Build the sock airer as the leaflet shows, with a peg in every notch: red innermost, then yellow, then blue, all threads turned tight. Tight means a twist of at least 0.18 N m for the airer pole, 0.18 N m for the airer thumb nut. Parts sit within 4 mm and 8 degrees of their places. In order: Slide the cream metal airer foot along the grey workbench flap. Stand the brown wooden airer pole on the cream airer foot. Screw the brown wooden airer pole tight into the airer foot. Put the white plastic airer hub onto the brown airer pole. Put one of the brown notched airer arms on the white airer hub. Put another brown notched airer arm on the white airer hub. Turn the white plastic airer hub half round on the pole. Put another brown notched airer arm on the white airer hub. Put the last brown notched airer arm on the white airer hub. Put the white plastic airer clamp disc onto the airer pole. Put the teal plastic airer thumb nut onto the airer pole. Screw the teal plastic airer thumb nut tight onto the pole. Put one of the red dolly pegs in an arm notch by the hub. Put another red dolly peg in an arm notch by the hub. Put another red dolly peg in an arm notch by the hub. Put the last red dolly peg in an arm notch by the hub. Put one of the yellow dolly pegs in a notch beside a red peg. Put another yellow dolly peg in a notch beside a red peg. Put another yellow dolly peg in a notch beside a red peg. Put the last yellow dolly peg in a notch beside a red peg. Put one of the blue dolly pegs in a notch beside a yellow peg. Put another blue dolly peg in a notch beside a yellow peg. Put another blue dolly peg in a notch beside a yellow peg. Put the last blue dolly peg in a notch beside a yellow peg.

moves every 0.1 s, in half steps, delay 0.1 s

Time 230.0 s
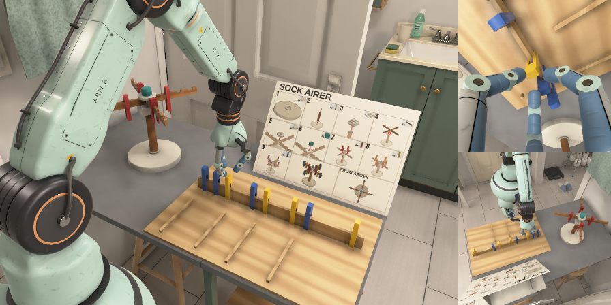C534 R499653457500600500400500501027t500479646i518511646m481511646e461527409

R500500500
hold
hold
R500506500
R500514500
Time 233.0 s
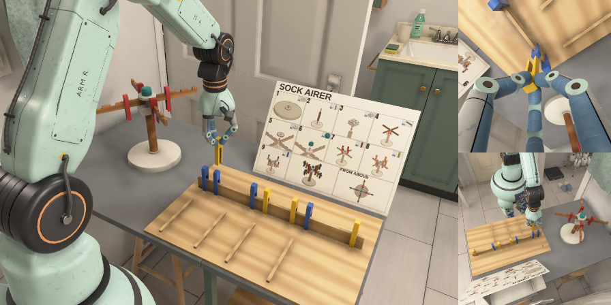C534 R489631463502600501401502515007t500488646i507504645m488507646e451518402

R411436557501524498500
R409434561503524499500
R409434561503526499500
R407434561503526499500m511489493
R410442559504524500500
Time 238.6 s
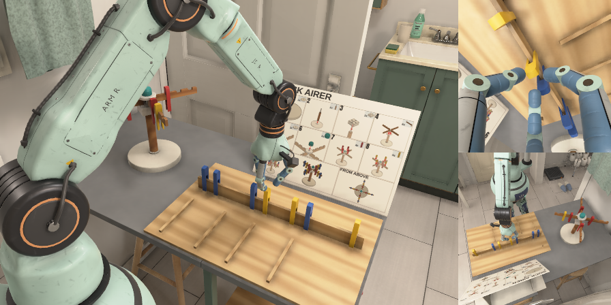C534 R524653442500600501400500500027t500478646i518510646m481511647e474530402

hold
hold
R500506500
R500514500
R500526500
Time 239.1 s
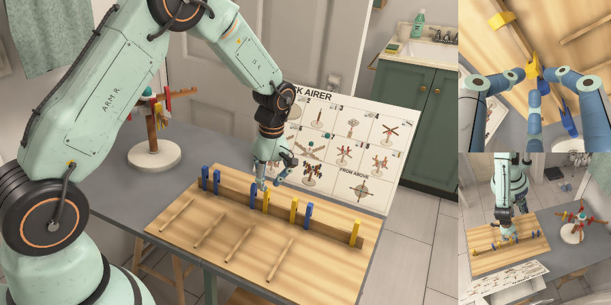C534 R524653442500600501400500500027t500478646i518510646m481511647e474530402

R500532500t500504501i496498501m505497500
R500528500
R500518500498500499500t500505500i496498500m505497500
R500508500t500506500i495497500m505497500
Rt500506500i495497500m505497500
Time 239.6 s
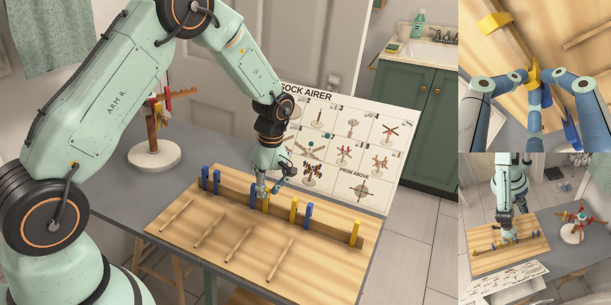C534 R524660442500600500400500500017t500483647i515509647m486508647e477534405

Rt500506500i495497500m505497500
Rt500500499i494497499m501499499
Rt500503499i498499499m503497498
Rt500507497i493496496m509494495
Rt500512495i490494494m514491493
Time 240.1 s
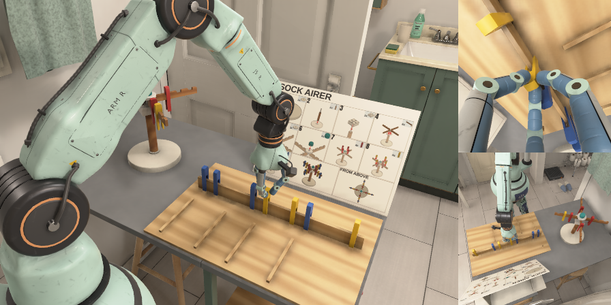C534 R524660442501600500400501500010t500486647i510506647m488508648e477534405

Rt500514493i487493492m516489490
hold
R500490500
R500476500t500512494i489494493m513488491
R500456500
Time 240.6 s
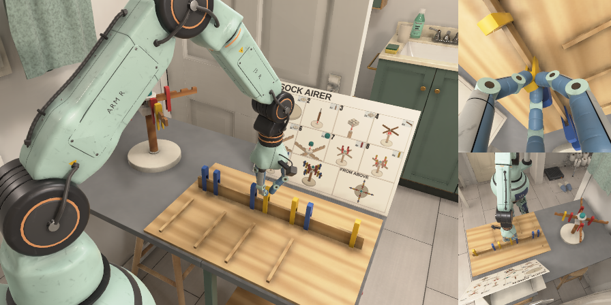C534 R524658442501600500400501500007t500488647i508505646m490508647e477534405

R499438502500498500500
R496424502500490500500
R490418506502484501500i490494494m513487491
R477418512502482501500
R464424518499480502500
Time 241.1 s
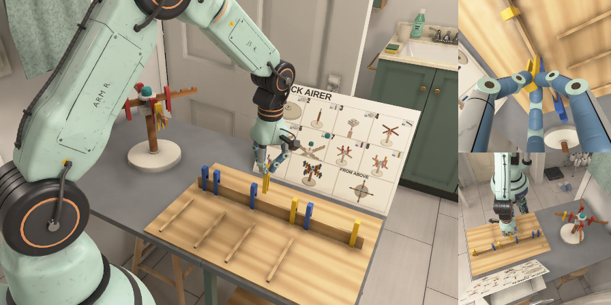C534 R523640443501600501400501492006t500488647i508504645m490508647e470525399

R447430527499476502500m513486491
R432434537500474500500
R416442546502474501500
R403446552502474501500
R395450557502472501500i491495495m513485490
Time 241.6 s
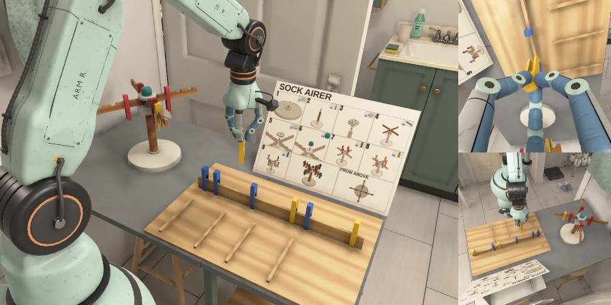C534 R505622452501600502405501469006t500488647i507504645m490508647e456516395

R389450560501472503500
R389452560501472503500
R390452559502470501500
R390452559502470501500
R389452560502472504500i492496495m513485490
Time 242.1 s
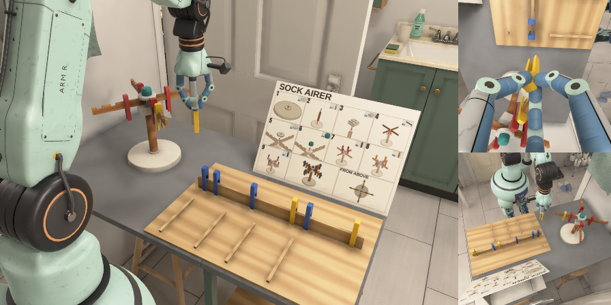C534 R474608468501600503417502444006t500488647i507504645m490507647e442512393

R389452560502472504500
R389454560502472501500
R388464562502474501500
R392476560503476502500i493497496
R392494560502478504500
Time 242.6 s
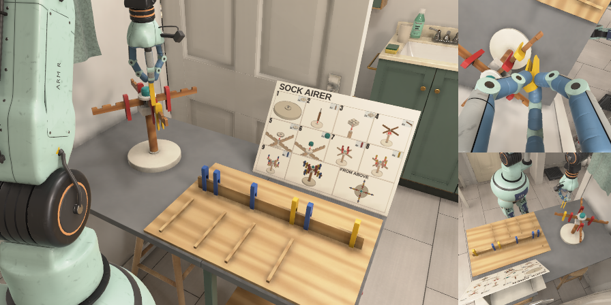C534 R444596484499600504434503425006t500488647i507504645m490507647e433513397

R394510559502480504500
R400528557502484501500
R409536549502488501500i493497497m512484490
R431536536502492501500
R459526523503494502500
